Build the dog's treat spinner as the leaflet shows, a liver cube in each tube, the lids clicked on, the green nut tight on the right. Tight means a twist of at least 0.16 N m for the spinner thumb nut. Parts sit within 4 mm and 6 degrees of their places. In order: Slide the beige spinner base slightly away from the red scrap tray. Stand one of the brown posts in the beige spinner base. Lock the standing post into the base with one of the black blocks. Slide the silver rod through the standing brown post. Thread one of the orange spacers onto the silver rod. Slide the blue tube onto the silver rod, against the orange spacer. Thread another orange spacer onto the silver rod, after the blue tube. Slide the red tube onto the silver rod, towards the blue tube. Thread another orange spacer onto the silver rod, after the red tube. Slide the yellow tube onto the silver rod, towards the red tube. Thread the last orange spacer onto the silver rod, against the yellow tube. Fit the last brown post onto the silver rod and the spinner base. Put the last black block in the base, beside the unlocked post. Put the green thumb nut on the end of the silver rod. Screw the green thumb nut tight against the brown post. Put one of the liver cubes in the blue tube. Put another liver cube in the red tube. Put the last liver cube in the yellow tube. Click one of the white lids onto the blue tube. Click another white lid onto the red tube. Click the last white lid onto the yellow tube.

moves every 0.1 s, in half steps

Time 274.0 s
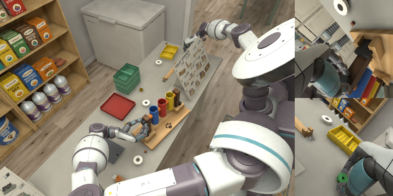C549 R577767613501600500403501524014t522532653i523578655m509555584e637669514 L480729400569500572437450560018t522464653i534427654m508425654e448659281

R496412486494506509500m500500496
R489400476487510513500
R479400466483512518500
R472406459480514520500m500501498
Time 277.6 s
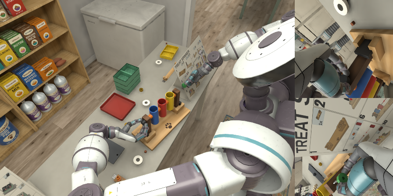C549 R547728469431499428475594523015t522532653i523578654m509556579e689641495 L480729401569500572437450560018t521464653i534427654m508425654e448659281

R476506477
hold
hold
hold
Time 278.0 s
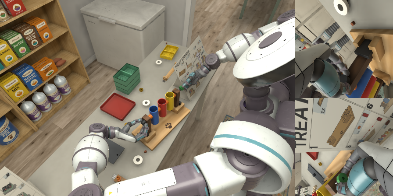C549 R544728466431500428476594524015t522532653i523578654m509556579e687643497 L480729400569500572437450560018t521464653i534426654m508425654e448659281

hold
hold
R494502494498498501500
R489504490
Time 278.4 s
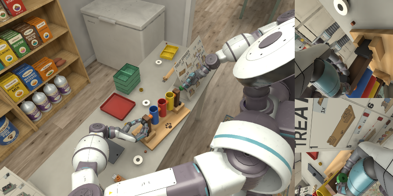C549 R544729466431500427475594523015t522532653i523578654m509556579e687643497 L480729400569500572437450560018t521464653i534426654m508425654e448659281

R488504489498498501500
R491504489498498501500
R494502494
hold
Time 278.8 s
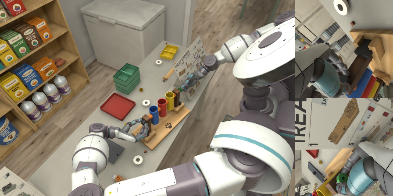C549 R542729464432498427474594522015t522532653i523578654m509556579e685645499 L480729400569500572437450560018t521464653i534426654m508425654e448659281

hold
hold
R499500498
R497500495
R496500493
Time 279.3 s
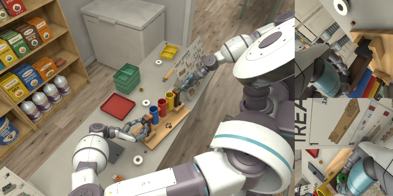C549 R542729464432499427474594522015t522532653i523578654m509556579e685645499 L480729400569500572437450560018t521464653i534426654m508425654e448659281

R493500493
R493500493
R493500493
R495500492
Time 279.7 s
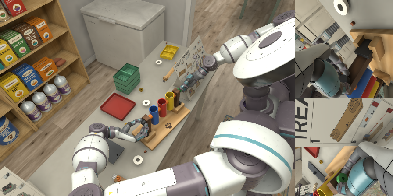C549 R540729462432499427474594522015t522532653i523578654m509556579e684646499 L480729400569500572437450560018t521464653i534426654m508425654e448659281

R495500492t500514497
R500500500 Lt501479494m500511495
Lt501477493i498511496m500512495
hold
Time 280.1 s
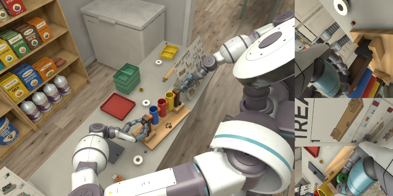C549 R540729462432498427474594522015t521532653i523578654m509556579e684646499 L480729400569500572437450560018t521464653i534427654m509425654e448659281

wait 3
Rt500511498i501490498 Lt501480494i498510497m499510495
R502502499t500504499i500497499
Rt500499500i500501500
hold
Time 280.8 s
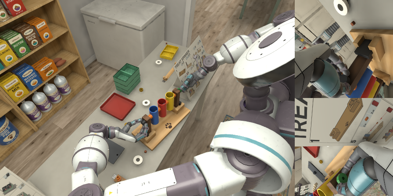C549 R540729462432498427474594522017t521530653i523580655m509556579e684646499 L480729400569500572437450560018t521464653i534427654m509424654e448659281

Ri500501500
Rt500499500i500501500
Rt500497500i500503500
Rt500496500i500504500
hold
Rt500499500i499504500m500499506
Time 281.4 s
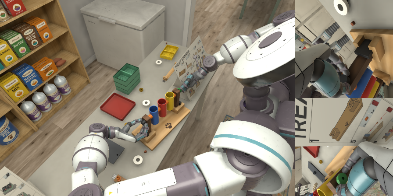C549 R540729462432499427474594522023t521526653i523584655m509556579e684646499 L480729400569500572437450560018t521464653i534427654m509424654e448659281

Rt500502500i499503500m500500507
Rm500500507
R500498500i500501500m500500507
R499496498i500501500m500501504
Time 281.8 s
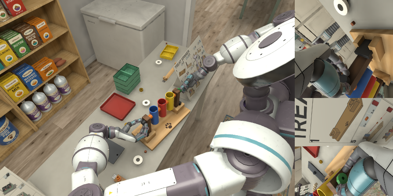C549 R540729462432499427474594522023t521528653i522587655m509555586e684646499 L480729400569500572437450560018t521464653i534427654m509424654e448659281

R497494495500502500500m500500503
R496494493m500500503
R496494493502502499500m500500502
Rm500500502
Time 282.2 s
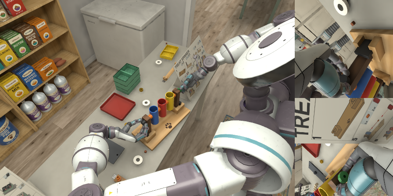C549 R540728461431499427475594522023t521528653i522587655m509555591e684646499 L480729400569500572437450560018t521464653i534427654m509424654e448659281

Rm500499502
R500500500
hold
Rt500502500i500498500
Rt500505500i500495500
hold
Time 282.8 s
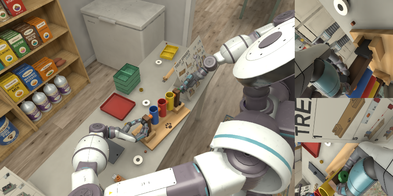C549 R540728461431500428475594523018t522531653i522585655m509554593e684646499 L480729400569500572437450560018t521464653i534427654m509424654e448659281

Rt500504500i501495500
Rt500504500i500500499
Rt500504500i500501500
Rt499500500
Rt500502499i501494499m500500499
Rt500506498i501490498m500500496
